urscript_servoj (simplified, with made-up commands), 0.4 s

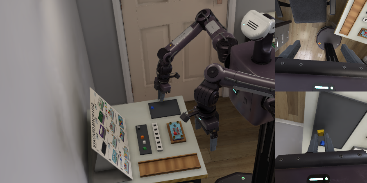R joints 79 101 -110 107 -49 -6 87, 329 -497 50, 18 2 -98, -11 99 0, 15. L joints 161 35 -130 112 -81 52 150, 403 192 442, 0 0 -100, 0 -100 0, 110. Torso joints 774. Base. Camera 877 1077 1532, -20 -74 -65, -94 33 -9
right: servoj([1.3736, 1.7646, -1.9144, 1.8724, -0.8604, -0.1098, 1.5124])
right: rq_move(219)
left: servoj([2.8060, 0.6114, -2.2717, 1.9505, -1.4065, 0.9146, 2.6252])
left: rq_move(0)
set_torso([0.774])
set_base([0.000, 0.000, 0.0000])

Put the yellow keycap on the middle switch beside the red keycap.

right: servoj([1.3525, 1.7019, -1.8224, 2.0532, -0.9577, -0.1444, 1.3218])
right: rq_move(220)
left: servoj([2.8042, 0.6096, -2.2719, 1.9482, -1.4056, 0.9144, 2.6249])
